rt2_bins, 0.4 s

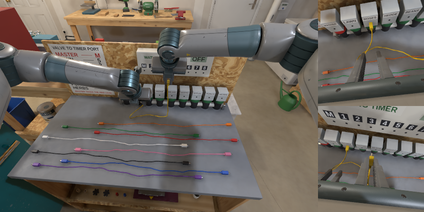R 711 1 273, 50 -1 -87, -1 -100 0, 13. L 665 136 163, 51 0 -86, -1 -100 0, 30. Base. Head 4 44. Camera 139 5 668, 71 5 -70, 7 -100 0

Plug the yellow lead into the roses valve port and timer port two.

0 159 161 125 128 128 128 255 118 166 130 128 128 128 194 128 128 128 128 128
